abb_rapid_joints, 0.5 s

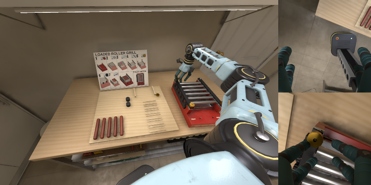R joints 85 74 -83 61 -92 92 -103, 461 -582 131, 0 1 -100, 0 -100 -1, 35, tips 17 -32 133, 19 19 130, -19 22 131, -19 -22 131. L joints 6 126 22 106 134 -103 116, 347 342 387, 0 0 -100, 0 -100 0, 112, tips 19 66 131, 19 -66 131, -19 -66 131, -19 66 131. Torso joints 719. Base. Head -28 46. Camera 120 -36 561, 61 -33 -72, -48 -88 0
T_ROB_R: MoveAbsJ [85.4,74.1,-83.0,61.4,-91.7,91.7,-102.9], vmax, fine, tool0;
T_ROB_R: g_MoveTo 35.0;
T_ROB_R: Set_thumb [17.3,-31.8,132.7];
T_ROB_R: Set_index [18.6,19.4,130.2];
T_ROB_R: Set_middle [-18.6,22.0,130.8];
T_ROB_R: Set_ring [-18.6,-21.6,131.0];
T_ROB_L: MoveAbsJ [6.2,126.5,22.0,105.5,134.1,-103.1,116.2], vmax, fine, tool0;
T_ROB_L: g_MoveTo 111.7;
T_ROB_L: Set_thumb [18.6,66.1,131.1];
T_ROB_L: Set_index [18.6,-66.1,131.0];
T_ROB_L: Set_middle [-18.6,-66.1,131.0];
T_ROB_L: Set_ring [-18.6,66.1,131.0];
Set_torso [718.7];
Set_base [0.0,0.0,0.0];
Set_head [-28.4,45.8];

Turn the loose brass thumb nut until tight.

T_ROB_R: MoveAbsJ [84.7,75.3,-82.4,71.0,-92.1,91.4,-93.9], vmax, fine, tool0;
T_ROB_R: g_MoveTo 21.8;
T_ROB_R: Set_thumb [19.1,-17.5,129.7];
T_ROB_R: Set_index [18.6,21.2,130.9];
T_ROB_R: Set_middle [-18.6,21.8,130.8];
T_ROB_R: Set_ring [-18.6,-21.9,130.7];
T_ROB_L: MoveAbsJ [7.0,126.0,21.7,105.9,134.0,-103.4,116.4], vmax, fine, tool0;
Set_base [0.5,-0.5,0.0];
